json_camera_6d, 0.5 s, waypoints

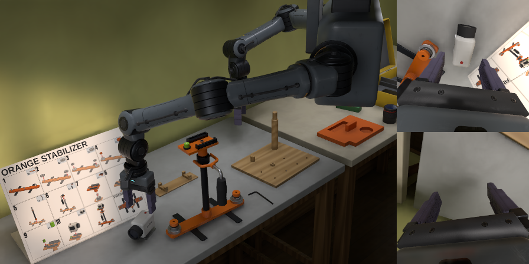R 172 -63 2169, 6 89 46, -24 46 -86, 94. L -178 228 1642, 5 88 46, -90 -15 40, 70. Base. Camera 1049, -6 -89 -46
{"right": {"position": [0.172, -0.063, 2.169], "rotation": [0.969, 0.058, -0.240, -0.240, 0.459, -0.855], "gripper": 0.094}, "left": {"position": [-0.178, 0.228, 1.642], "rotation": [-0.424, 0.442, -0.791, -0.904, -0.154, 0.398], "gripper": 0.070}, "base": [0.000, 0.000, 0.000]}

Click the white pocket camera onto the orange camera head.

{"right": {"position": [0.172, -0.062, 2.168], "rotation": [0.969, 0.057, -0.241, -0.240, 0.457, -0.856], "gripper": 0.094}, "left": {"position": [-0.175, 0.282, 1.670], "rotation": [-0.414, 0.441, -0.796, -0.908, -0.141, 0.394], "gripper": 0.070}, "base": [0.000, 0.000, 0.000]}
